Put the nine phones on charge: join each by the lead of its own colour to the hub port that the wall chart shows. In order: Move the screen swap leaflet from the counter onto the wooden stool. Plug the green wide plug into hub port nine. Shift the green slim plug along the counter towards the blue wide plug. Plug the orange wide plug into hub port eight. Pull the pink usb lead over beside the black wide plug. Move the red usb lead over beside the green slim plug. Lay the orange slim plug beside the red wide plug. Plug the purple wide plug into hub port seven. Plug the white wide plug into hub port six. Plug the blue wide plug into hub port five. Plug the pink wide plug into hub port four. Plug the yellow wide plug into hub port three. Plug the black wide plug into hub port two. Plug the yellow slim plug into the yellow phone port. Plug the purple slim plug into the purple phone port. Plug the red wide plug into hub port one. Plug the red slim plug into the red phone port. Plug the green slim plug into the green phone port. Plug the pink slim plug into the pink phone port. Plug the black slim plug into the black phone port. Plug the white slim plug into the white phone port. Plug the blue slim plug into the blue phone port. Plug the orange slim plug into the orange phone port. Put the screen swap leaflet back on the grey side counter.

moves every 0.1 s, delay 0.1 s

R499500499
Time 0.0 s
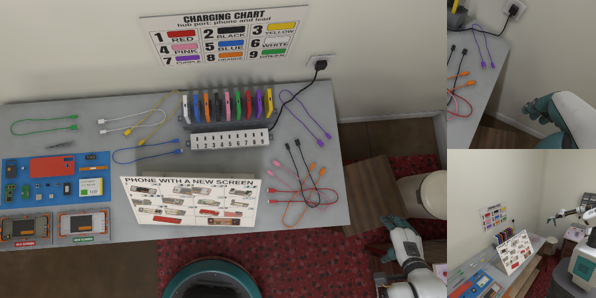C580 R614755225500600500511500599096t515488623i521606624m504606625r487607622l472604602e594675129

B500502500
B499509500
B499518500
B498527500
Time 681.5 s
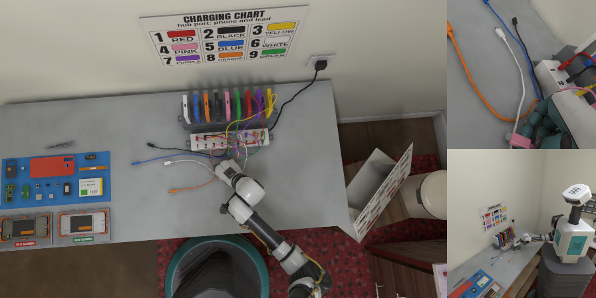C580 R498819279497600502432496574000t517535605i519556607m507544565r490541558l479540553e560763194

R500500499
R500496499t503512494m500501498r499501499l500501499
R499491499
R499487500
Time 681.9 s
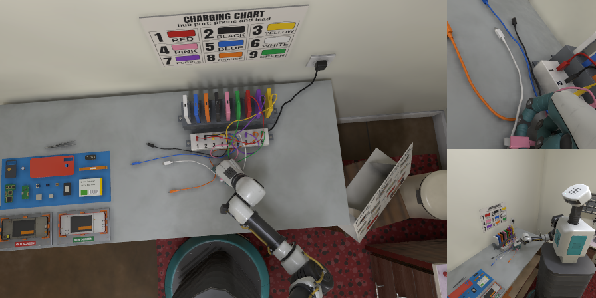C580 R498817278497600502433497574000t515536605i523556608m507545563r490542557l478541552e561762195

R499485500i498488493r500501499l500501499
R500485499
R499489499
hold
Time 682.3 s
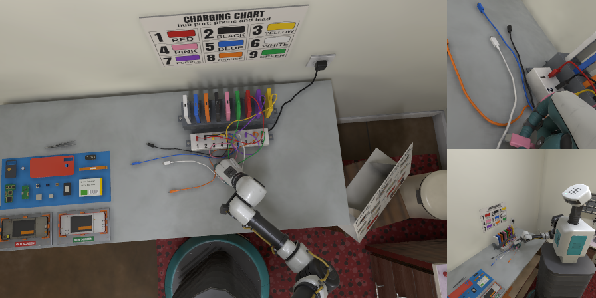C580 R498811278497600502433497574000t517536605i518557609m507545562r490543556l478542551e564760196

R499500500
hold
hold
R499497500
R499490500
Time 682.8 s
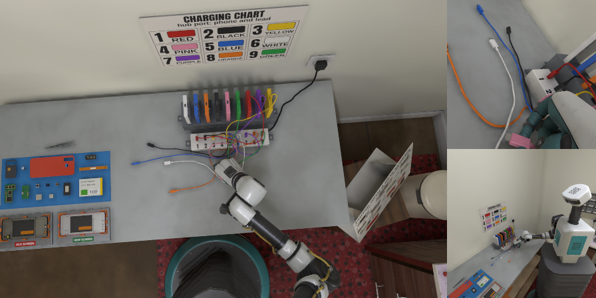C580 R498811278497600502433497574000t517536605i518557609m507545562r490543556l478542551e565759197

R500482500
R499475499t501512494i503487491
R498472500504503499500
R497472503512507498500
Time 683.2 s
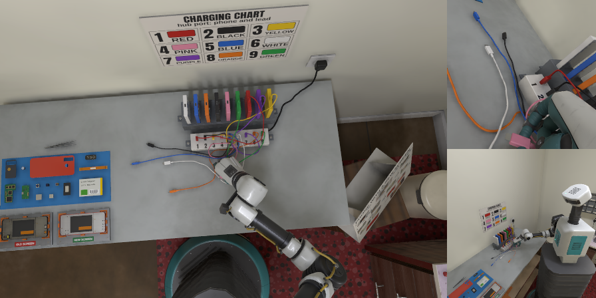C580 R498804279497600502433497574000t517536605i518557609m507545562r490543556l478542551e569755200

R496470507519512495500
R497467512522518491500
R498467517521522486500
R499470520518525482500
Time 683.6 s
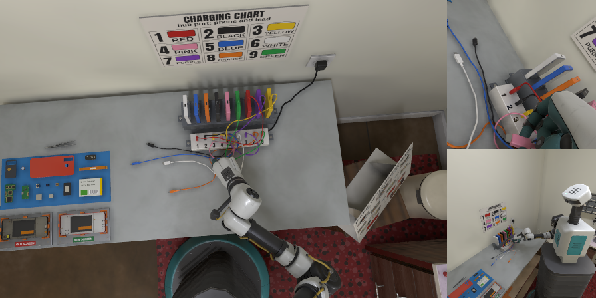C580 R498790283506597525445483582000t516536605i518556608m507545562r490543556l478542551e562762193

R499473520514526480500
R498473519512526478500
R496474516511526477500
R493476513511525476500
